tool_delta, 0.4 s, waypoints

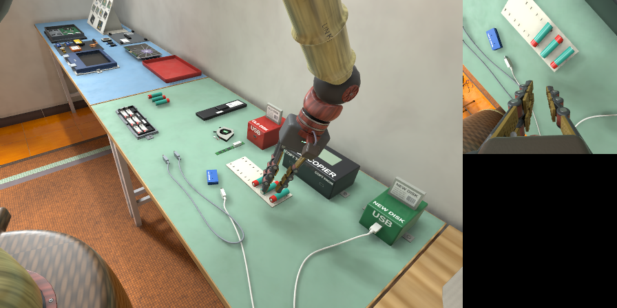R 121 468 499, -30 95 2, 95 30 -9, 25. Base. Camera 578, 2 61 79, 100 -3 0

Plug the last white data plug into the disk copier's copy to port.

R539419552515486462500 B500500500
